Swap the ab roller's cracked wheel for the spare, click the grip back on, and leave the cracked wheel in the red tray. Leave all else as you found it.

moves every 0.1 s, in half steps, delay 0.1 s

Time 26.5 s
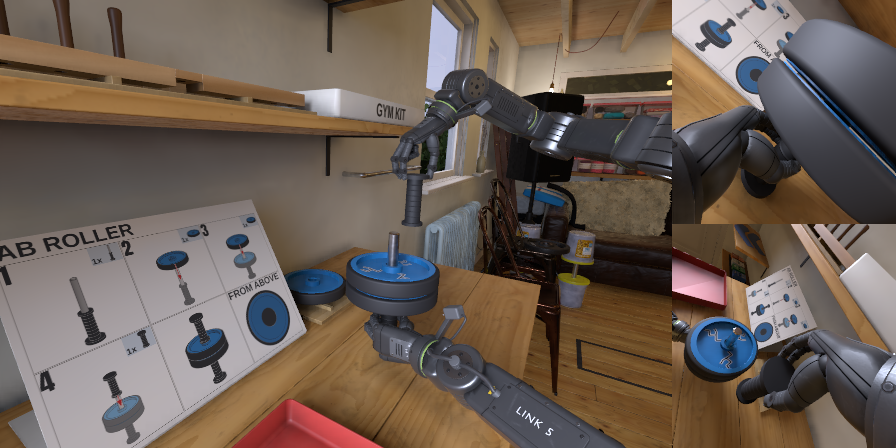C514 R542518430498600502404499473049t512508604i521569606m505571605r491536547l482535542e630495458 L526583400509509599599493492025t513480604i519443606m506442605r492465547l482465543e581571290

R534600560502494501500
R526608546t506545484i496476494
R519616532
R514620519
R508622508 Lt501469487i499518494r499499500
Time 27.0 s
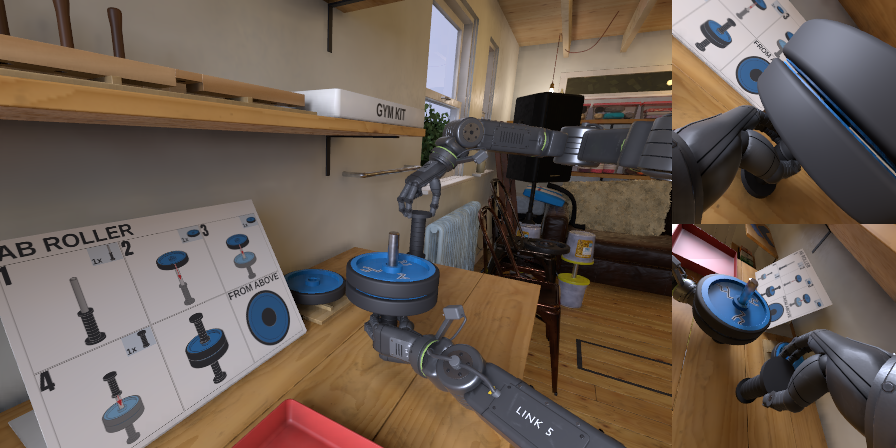C514 R548542442498600502405499469049t513508605i520569605m505571605r491536547l482535542e644501457 L526583400509509599599493492025t513480604i519443606m506442605r492465547l482465543e581571290

R504616502
R503606499
R502586496 Li497516494
R502562496
R502542496
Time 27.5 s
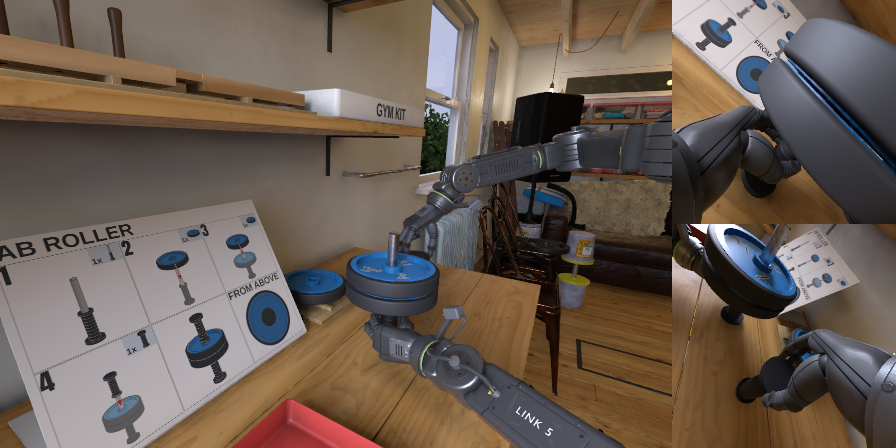C514 R549566443498600502405499469049t513508605i520569605m504571605r491536547l482535542e643503457 L526583400509509599599493492025t513480604i522444605m506442605r491464547l482465543e581571290

R502530496
R501518498
R501508498
hold
hold
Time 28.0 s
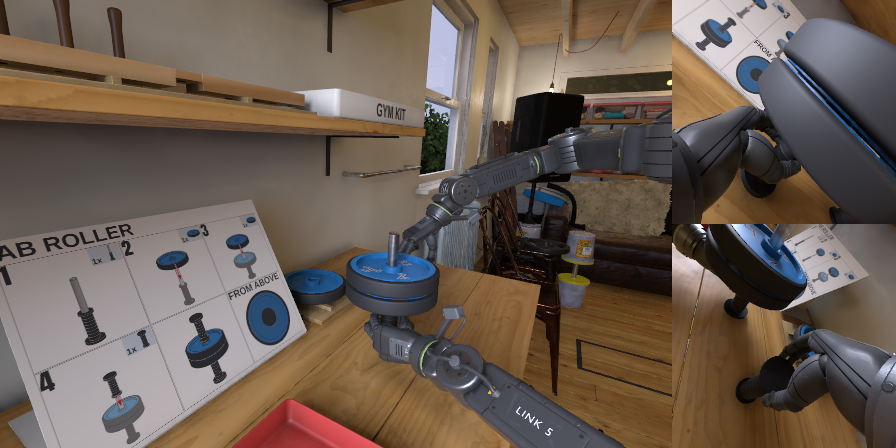C514 R549571443498600503405499469049t513508605i520569605m504571605r491536547l482535542e641503458 L526583400509509599599493492025t513480604i522444605m506442605r491464547l482465543e581571290

Rt502535491i498482497m501483496
Rt500513499i499494500m501494499
Rt500499500i500501500m500501500
Rt500499500i500501500
Rt500499500i500502500m500502500
R501496498t500499500i500502500m500502500
R501482498t500495499i500505500m500505500r500499501l500499501
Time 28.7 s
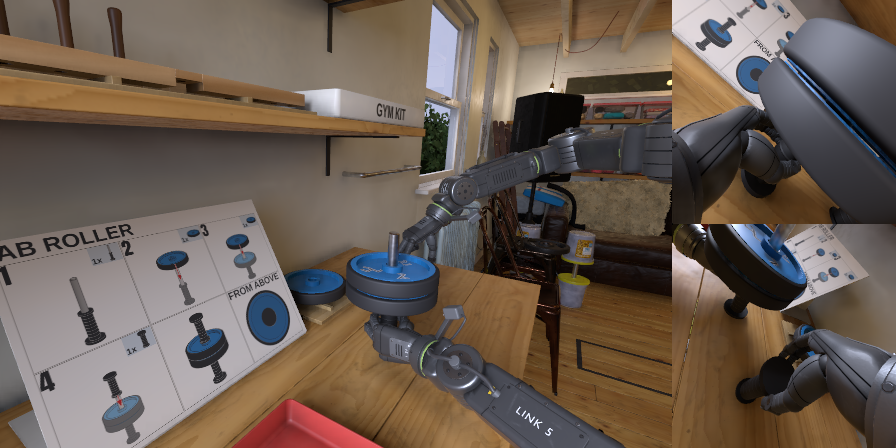C514 R549571443498600503405499469055t513505605i520572605m505573605r491536547l482535542e641503458 L526583400509509599599493492025t513480604i522444605m506442605r491464547l482465543e581571290

R502466496t500491499i500510500m500510500r500498503l501498502
R502438496t500488499i500514499m500514500r500499505l500499503 Lt502468487i496517494m498516494
R500416494t500490500i500512499m501512500l501499505
R496392488t500495500i500506499m501506500r500500502
R490378478i499500500m501501500r500500502l500500503
